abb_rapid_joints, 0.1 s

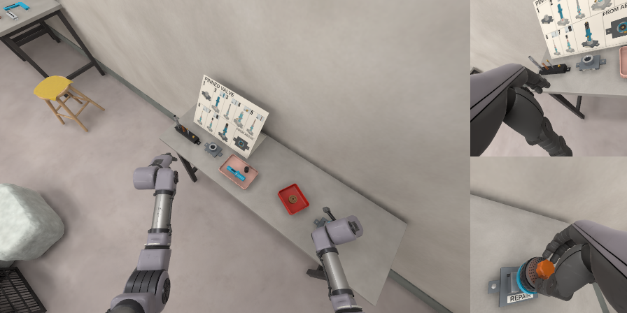R joints -12 12 82 -27 -64 88, 331 -451 133, -1 0 -100, 27 -96 -1, 35, tips 15 21 124, 23 72 126, 5 72 125, -11 40 65, -27 38 58. L joints 15 -1 76 -1 -54 0, 571 262 217, 0 0 -100, -100 0 0, 96, tips 15 12 123, 26 -105 124, 5 -106 125, -16 -106 122, -40 -102 103. Torso joints 741. Base. Camera 223 -2 1033, 45 -2 -89, -4 -100 0
T_ROB_R: MoveAbsJ [-12.1,11.5,81.6,-27.5,-63.8,88.3], vmax, fine, tool0;
T_ROB_R: g_MoveTo 35.5;
T_ROB_R: Set_thumb [15.4,21.3,124.1];
T_ROB_R: Set_index [22.7,72.0,125.6];
T_ROB_R: Set_middle [5.0,71.5,125.3];
T_ROB_R: Set_ring [-11.3,39.7,64.7];
T_ROB_R: Set_little [-27.3,38.5,57.6];
T_ROB_L: MoveAbsJ [14.8,-1.1,75.9,-1.2,-53.8,0.3], vmax, fine, tool0;
T_ROB_L: g_MoveTo 96.0;
T_ROB_L: Set_thumb [15.0,12.0,123.1];
T_ROB_L: Set_index [25.9,-105.4,124.4];
T_ROB_L: Set_middle [5.0,-106.2,125.3];
T_ROB_L: Set_ring [-16.1,-106.3,121.7];
T_ROB_L: Set_little [-39.7,-102.0,103.2];
Set_torso [740.7];
Set_base [0.0,0.0,0.0];

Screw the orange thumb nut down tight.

T_ROB_R: MoveAbsJ [-18.9,16.5,86.0,-19.3,-45.1,65.1], vmax, fine, tool0;
T_ROB_R: g_MoveTo 35.1;
T_ROB_R: Set_thumb [15.5,20.5,124.1];
T_ROB_R: Set_index [22.5,71.9,125.7];
T_ROB_R: Set_middle [5.0,71.6,125.3];
T_ROB_R: Set_ring [-11.4,39.8,66.1];
T_ROB_R: Set_little [-27.5,38.2,58.9];
T_ROB_L: MoveAbsJ [14.8,-1.1,75.9,-1.3,-53.7,0.3], vmax, fine, tool0;
Set_base [0.0,-0.2,0.0];
